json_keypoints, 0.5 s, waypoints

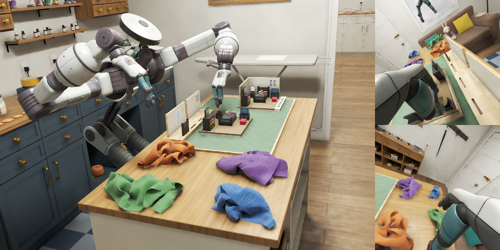R 523 -605 300, 1 1 -100, 93 -36 1, 119, tips 21 -14 152, 30 130 154, 6 130 155. L 609 -11 114, 0 -1 -100, -18 98 -1, 19, tips 21 -30 153, 23 -85 155, 9 -54 93. Base. Camera 1311 -1730 670, -44 83 -34, 90 44 -7
{"right": {"points": [522.1, -605.8, 420.1, 458.4, -580.2, 299.6, 588.2, -630.0, 300.5], "thumb": [21.3, -13.6, 151.9], "index": [29.9, 129.6, 153.6], "middle": [5.8, 130.3, 154.5]}, "left": {"points": [609.0, -10.3, 234.3, 605.2, 7.9, 114.1, 612.4, -30.6, 114.5], "thumb": [21.2, -30.2, 153.4], "index": [22.5, -85.5, 154.9], "middle": [9.0, -54.1, 93.0]}, "base": [0.0, 0.0, 0.000]}

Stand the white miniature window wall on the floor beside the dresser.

{"right": {"points": [522.1, -605.7, 419.9, 458.4, -580.0, 299.4, 588.2, -629.9, 300.3], "thumb": [21.2, -13.5, 151.9]}, "left": {"points": [613.2, -18.7, 243.7, 600.1, -5.7, 123.5, 627.1, -33.5, 123.8], "thumb": [21.5, -30.1, 153.4], "index": [22.4, -85.2, 154.9], "middle": [8.9, -54.0, 92.4]}, "base": [-0.1, -0.2, 0.000]}
